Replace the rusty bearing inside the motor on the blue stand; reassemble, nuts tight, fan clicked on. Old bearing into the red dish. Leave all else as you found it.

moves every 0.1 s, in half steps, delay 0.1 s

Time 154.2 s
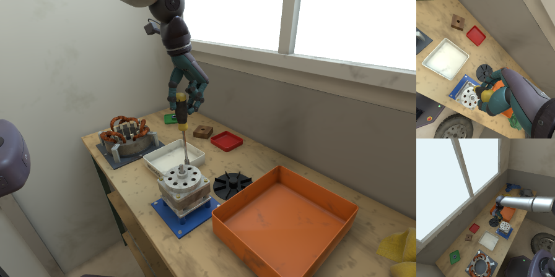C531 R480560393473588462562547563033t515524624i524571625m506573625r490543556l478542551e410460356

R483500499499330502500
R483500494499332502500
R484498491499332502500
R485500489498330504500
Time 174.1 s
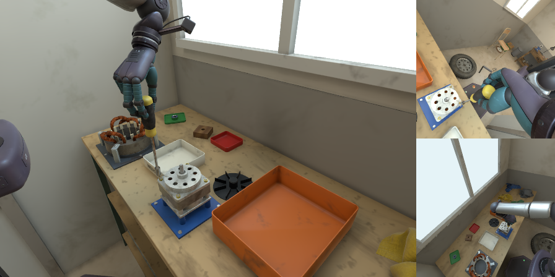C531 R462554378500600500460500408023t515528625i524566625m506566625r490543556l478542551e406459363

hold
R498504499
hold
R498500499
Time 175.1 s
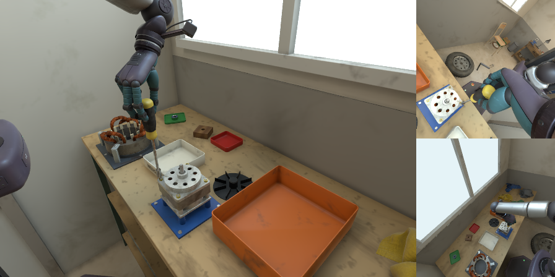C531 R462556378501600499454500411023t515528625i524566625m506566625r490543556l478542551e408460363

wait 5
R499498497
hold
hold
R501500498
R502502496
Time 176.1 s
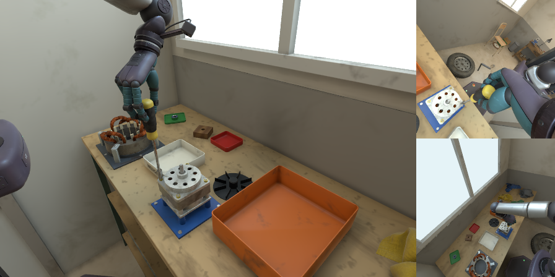C531 R462556378503600498454500411023t515528625i524566625m506566625r490543556l478542551e408460363

R502504496
R502504496
R499504497
R499504497
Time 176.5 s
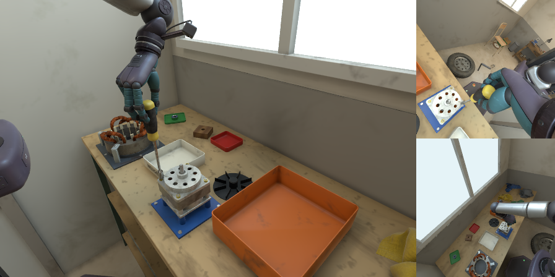C531 R463557378503600499454500411023t515528625i524566625m506566625r490543556l478542551e408460363

hold
R498502499
R498502499m500492498
R498504499
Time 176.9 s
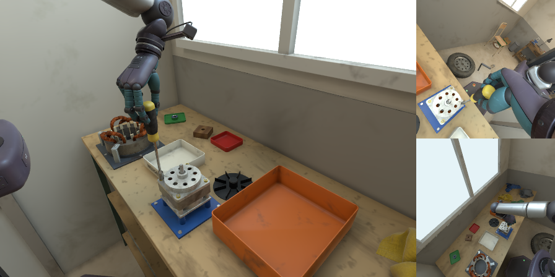C531 R463558378503600499454500411023t515528625i524566625m506566625r490543556l478542551e408460364

R498506499
R499506497
R499498497
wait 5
Rt501519494i499490497
R505500498501496503500t502525492i498487496m500489496
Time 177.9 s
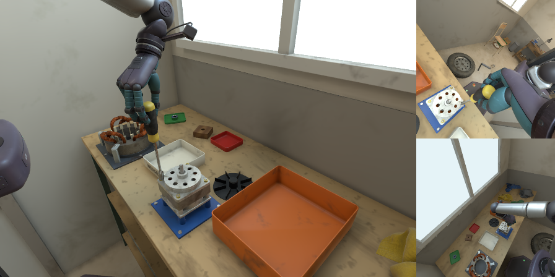C531 R463558378502600498454500411023t514528625i524566625m506566625r490543556l478542551e409460364

R514500498501490507500
R521500497501482512500t502525491
R526500496502472514500i498486496m500488495
R521502497503464512500
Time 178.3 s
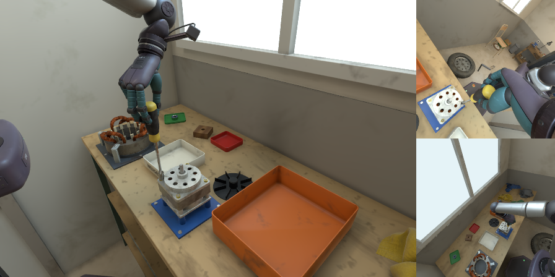C531 R464558378500600499458499409023t514528624i523566625m506566625r490543556l478542551e410461364

R512502497504456506500
R506500496504450502500
R499498497504448500500
R498498499504446500500
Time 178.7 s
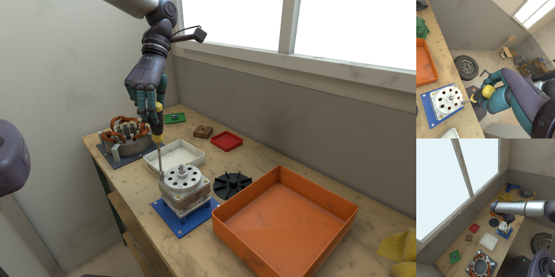C531 R467558377495600500477499403023t514528624i523566625m507566625r490543556l478542551e410461363

R498500499504446500500
R499500497504446500500
R499500497504448500500t504525492
R498500499505448498500
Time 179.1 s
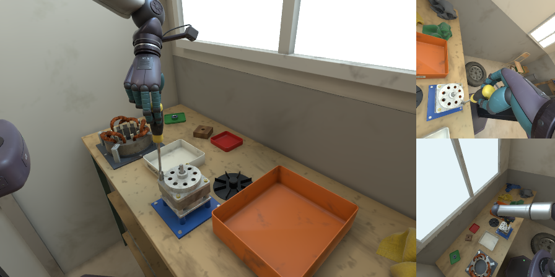C531 R467558377495600501505501400023t514528624i523566625m507566625r490543556l478542551e405458362

R498500499505448498500
R498500499505446498500
R499500497504446500500
R499500497504446500500
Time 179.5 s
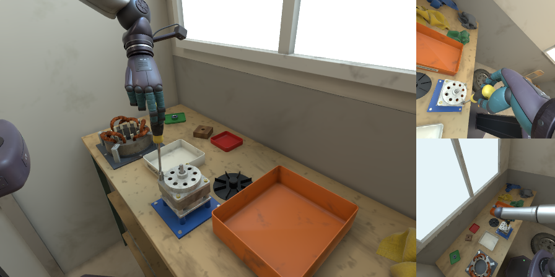C531 R467558378495600502532503405023t515528625i523566625m507566625r490543556l478542551e399455360

R498500499504448500500
R494500499503456497500
R486498498501468492500
R478498499501484489500
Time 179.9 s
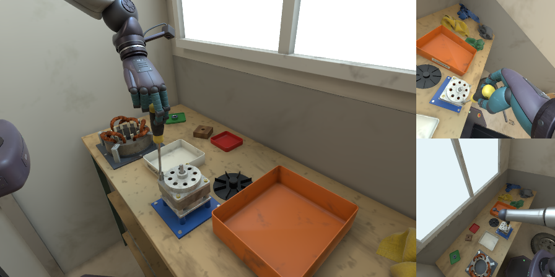C531 R467559378494600503556505418023t515528625i523566625m507565625r490543556l478542551e393453357

R474498499500498487500
R476500500499506488500
R482500501498510490500
R487500499499510493500
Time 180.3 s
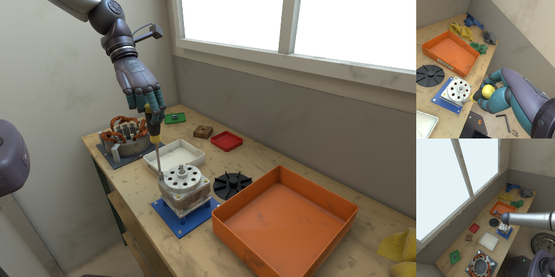C531 R464559378500600502561502421023t515528625i523566625m507566625r490543556l478542551e388452357

hold
R496498498
hold
hold
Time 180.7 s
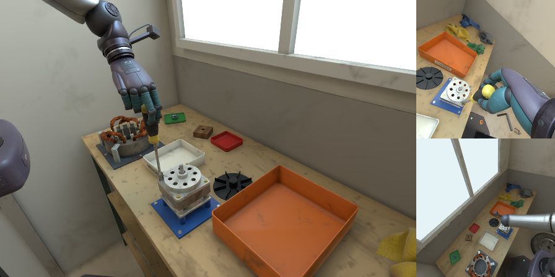C531 R463559378503600502558500419023t515528625i523566626m507566625r490543556l478542551e387452357

R498498499
R496498498500496500500t503528490i498485495m499487495
R496498498500482500500t503529489
R495498498500464500500
R495498498500438500500
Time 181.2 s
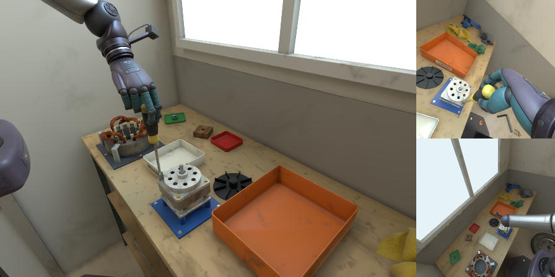C531 R462559378503600502561500421023t515528624i523566625m506565625r490543556l478542551e387452357

R495496498500418500500
R495496498500406500500
R496498498500404500500
R496498498500406500500
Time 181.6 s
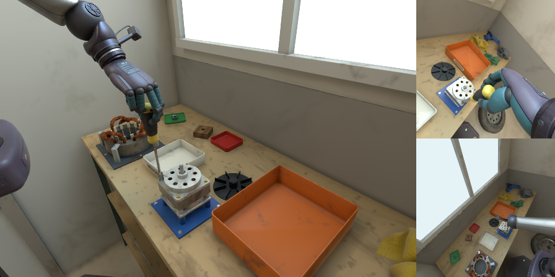C531 R462559378501600503587500451023t515528624i523566625m506565625r490543556l478542551e378450354

R498498499501416498500
R499498497501430498500
R501498498501444498500
R501498498501454498500
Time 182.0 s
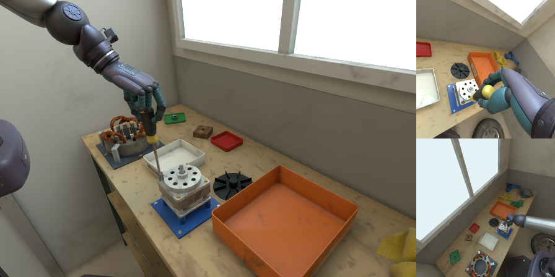C531 R461559378500600503600500492023t515528624i523566625m506565625r490543556l478542551e371449353

R501498498500458500500
R501498498500460500500
R501498498500460500500
R501498498500460500500
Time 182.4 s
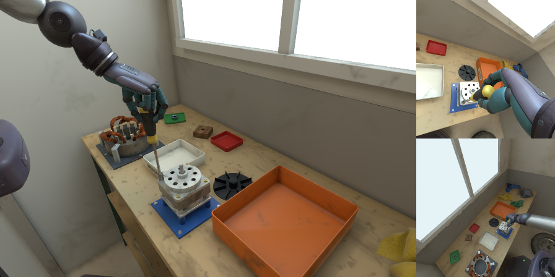C531 R461559378499600503599500514023t515528624i523566625m506565625r490543556l478542551e370449353

R501498498500458500500
R501498498500452500500
R500498500501444498500
R500498500501440498500
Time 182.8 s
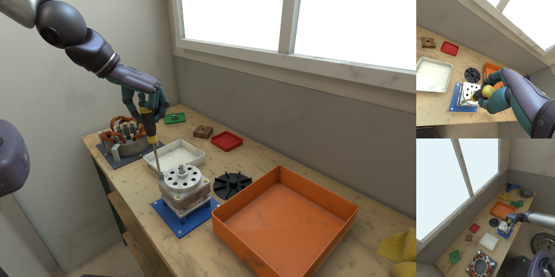C531 R462559378498600502594501535023t515528624i523566625m506565625r490543556l478542551e372449352

R500496500503438499500e535504472
R503498499503430499500
R503498499502404501500
R503498499500378500500
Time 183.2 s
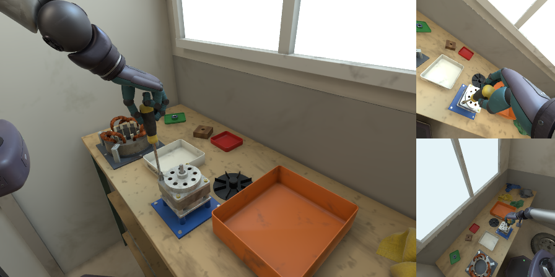C531 R462559378498600502577500564023t515528624i523566625m506565625r490543556l478542551e376450348

R501498498500356500500
R499498497501344498500
R499498497502340501500
R499498497502338501500
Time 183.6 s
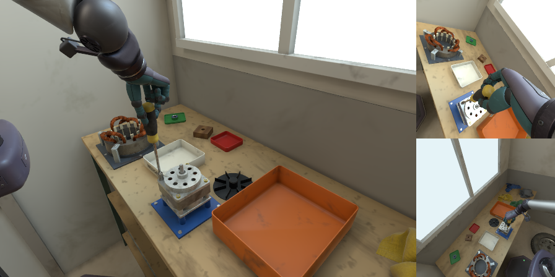C531 R462559378497600500515500599023t515528624i523566625m506565625r490543556l478542551e391454339

R499498497499338502500
R499498497499344502500
R499498497499362502500
R499498497499388502500
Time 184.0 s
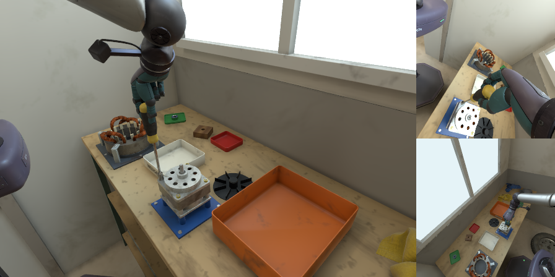C531 R462558378498600498437500578023t515528624i523566625m506565625r490543556l478542551e410463333

R498498499500426500500
hold
R497498501498484499500
hold
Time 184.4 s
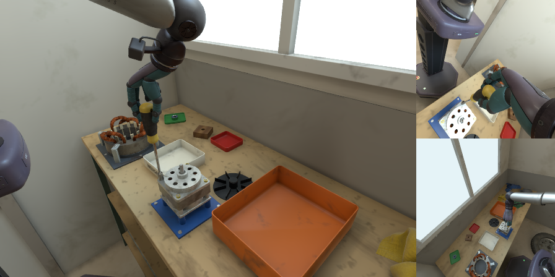C531 R462558378498600498412499547023t515528624i523566625m506565625r490543556l478542551e419468334

hold
hold
hold
Rt502528490i499486495
Rt501514496i500493498m499494498
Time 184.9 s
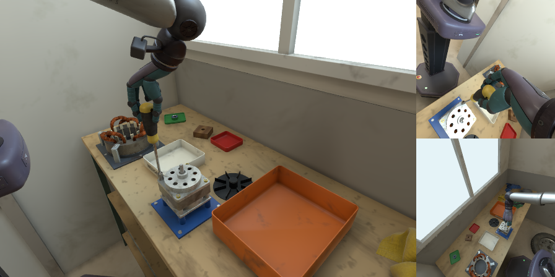C531 R462558378498600497411500546023t515528624i523566625m506565625r490543556l478542551e419469334

Rt500499500i499500500m500501500
Rt500498500i499503500m500502500
Rt500496500i499505500m500504500
Rt500490500i500511500m500511500r500498502l500499502
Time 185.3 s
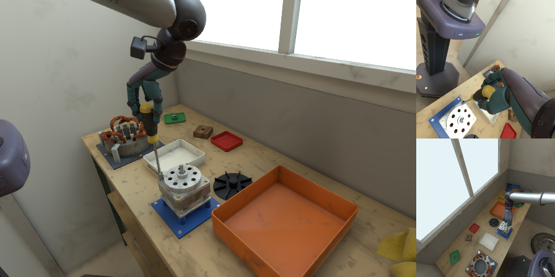C531 R462558378498600497411500546027t514526625i523568625m506567625r490543556l478542551e419468335

Rt501490500i500509500r500499503l500499503
Rt501494500i500504500m500506500r500498507l501498505
Rm500501500r500500504l501499503
Rr500499503
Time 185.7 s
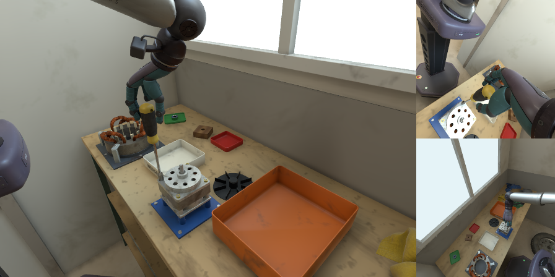C531 R462558378498600497411500546046t515517625i523577625m506577625r490541561l478540555e419468335

Rr500500502l501499503
R496500498501516498500
R496498498499540493500r500500502
R496496500498578490500r500500502l500500502
R496494500495612487500
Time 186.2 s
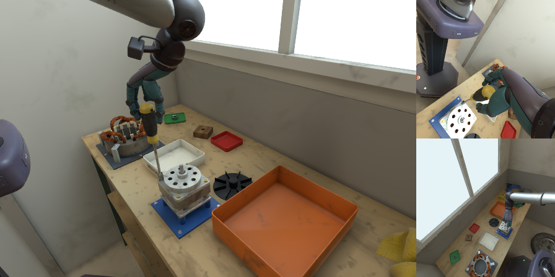C531 R462559378499600497414501552045t515517625i523576625m506577625r490541564l479539558e418468334

R495496502493638486500r500499501
R497498501491652487500r500499501
R499500502489658491500
R500500500487662494500
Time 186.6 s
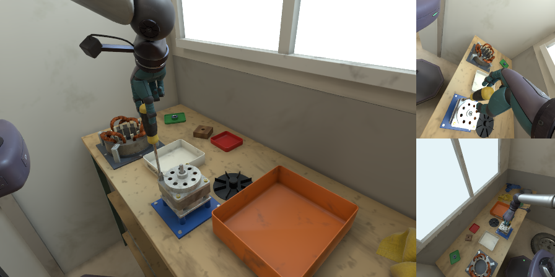C531 R462558378503600493461508592045t515517625i523576625m506577625r490540566l479539560e403459335

R501500498488656497500
R503500499489646499500
R503498499490634502500
R503498499492622503500
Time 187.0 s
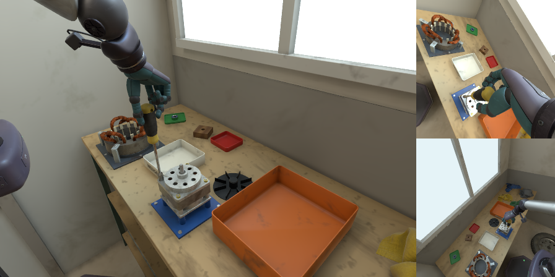C531 R462558378495599486540515590045t515517625i523576625m506577625r490540566l479539560e387452344

R503498499494614504500
R504498500494608504500
R505496498496606505500e482498536
R503498497498606505500
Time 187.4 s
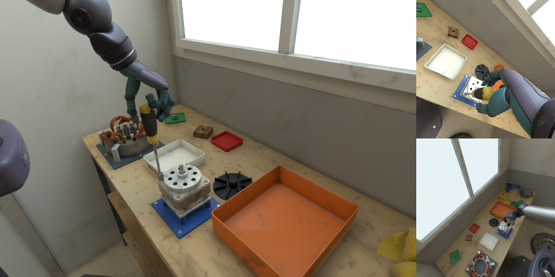C531 R462559378484598488584520550045t515517625i523576625m506577625r490540566l479539560e379450351

R503498497498608505500e498500539
R502498495499618508500
R503498493498628510500
R503498493500640509500
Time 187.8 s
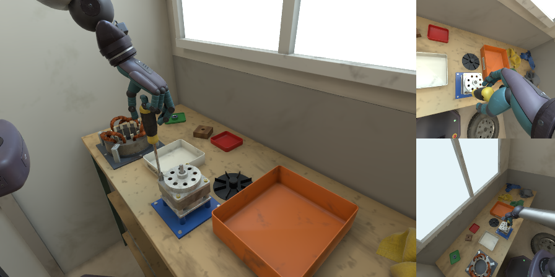C531 R462559378475597498597525498045t515517625i523576625m506577625r490540566l479539560e379450356

R501500489502650510500
R498498490505656509500
R496500489509660509500
R493500490510662507500
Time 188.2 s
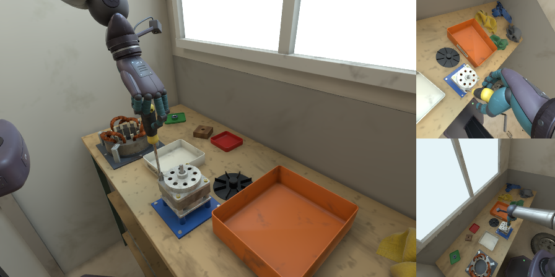C531 R462558378476595518569530434045t515517625i523576625m506577625r490540566l479539560e384451361

R491500491513662506500
R489500495514662504500
R486500496513660501500
R486502498514660498500
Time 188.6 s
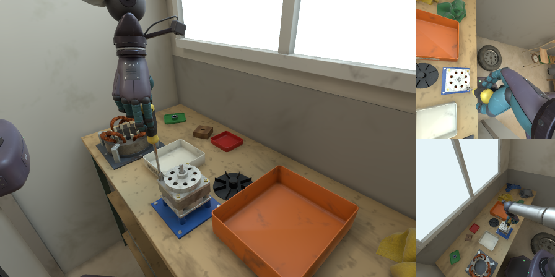C531 R462558378497593537497537407045t515517625i523576625m506577625r490540566l479539560e389453366

R487504500513660495500
R488506503512648492500
R489508504510628492500
R492506503508592493500
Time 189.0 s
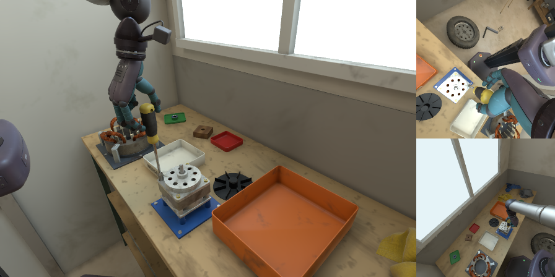C531 R462559378529590532431543442045t515517625i523576625m506577625r490540566l479539560e390453367

R496504500504556495500
hold
hold
hold
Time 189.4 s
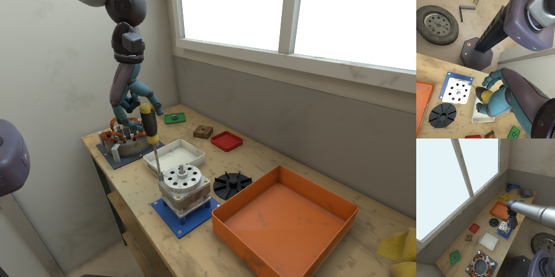C531 R461560378543588520416547474045t515517625i523576625m506577625r490540566l479539560e389453367

hold
Rt500502500i501499500m500499500
Rt500506500i501495500m500495500
Ri500495500m500495500
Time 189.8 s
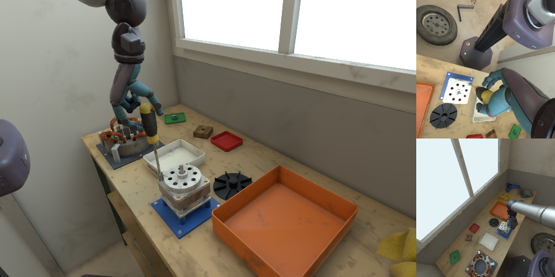C531 R461560378543588520415547475044t515517625i523576625m506577625r490540566l479539560e389453367

Rt500505500i500495500m500495500
Rt500499500i500499500m500495500
Rt500500499i500499500m500499500
Rt500508498i499496499m500497499r500500499l500500499
Rt501514497i499493498m500496498r500500497l501500497
Rm500495498
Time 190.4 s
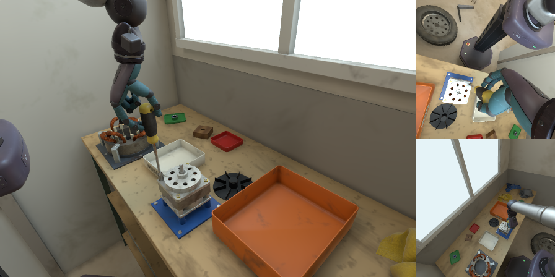C531 R461560378543588520415547475036t515521624i524572626m506571626r490540566l479539560e389453367

Rm500494498r500500497
Rm500493498r500500497l501500497
R499500497501484498500t500510499
R500500496501458498500i499493499r500500497
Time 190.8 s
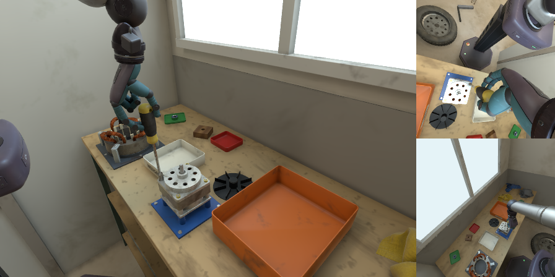C531 R461560378542588520415546475034t516523624i524572625m506572625r490540562l479539556e389453367

R503498493501418498500t500512498i499492499m500492498r500500497l500500498
R507500490501382498500t500514497i499491499m500491497l500500498
R509500489500354500500t501515496i499491498r500501498
R512500492500340500500m500490497l500501498e503498479
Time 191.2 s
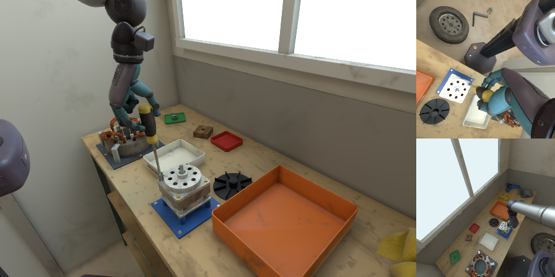C531 R461560378534588532427547450033t515524624i524572625m506572625r491540559l479539553e389453367

R512500497500334500500r499501498
R513500500501332498500
R513498501501330498500
R511498505503330499500t500514497r500502499l500501499
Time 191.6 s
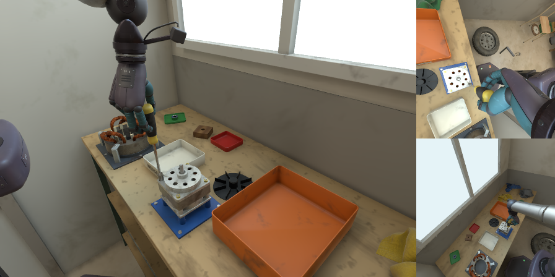C531 R462560377504588547479546414033t516524624i524571625m506572625r490541557l479540552e390453364

R510500507502330501500
R508500510502330501500
R506500511502330501500
R500500513503330499500
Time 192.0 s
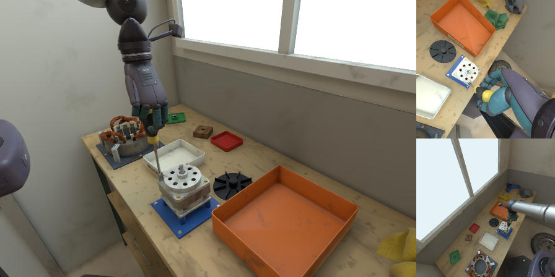C531 R463560378462588529560547435033t516524624i524571625m506572625r490543556l478541551e391453362

R497500512503332499500
R494500513502332501500
R491498511502332501500
R489500510500330500500
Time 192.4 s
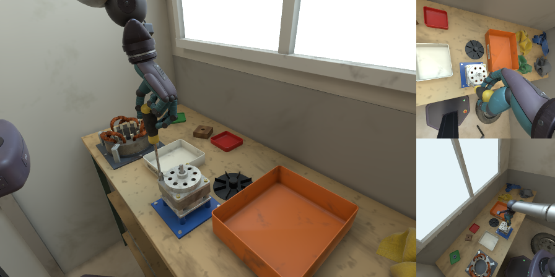C531 R463560378454588490588547505033t516524624i524571625m506572625r490543556l478541551e391453358

R486500507500330500500
R485500504500330500500
R484498501499330502500
R484500497499330502500e516504465
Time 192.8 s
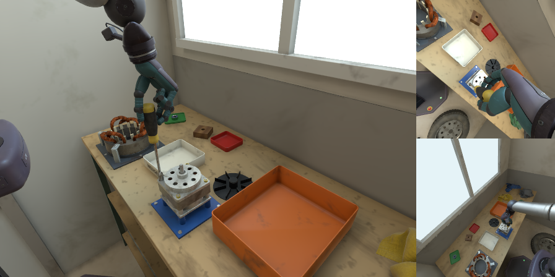C531 R462560379479588458553547571033t516524624i524571625m506572625r490543556l478541551e392453355

R485500495499330502500
R486500492499330502500
R487500490499330502500
R489500486499330502500
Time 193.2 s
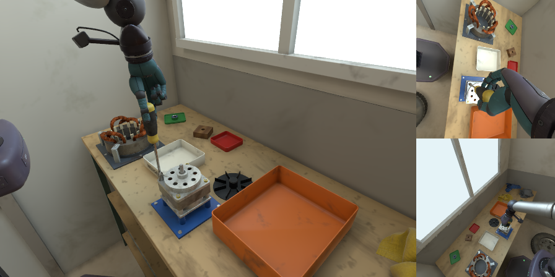C531 R462560379514588455489547588033t516524624i524571625m506572625r490543556l478541551e393453350

R491498485497330501500
R495498482498330499500
R499498484498344499500
R500500487498366499500
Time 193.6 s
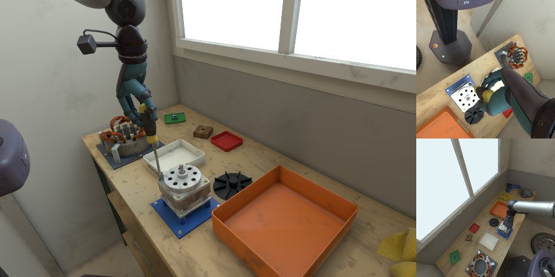C531 R461560378545588486420547538033t516524624i524571625m506572625r490543556l478541551e395454346

R501500489498402499500
hold
R502498496498472499500
hold
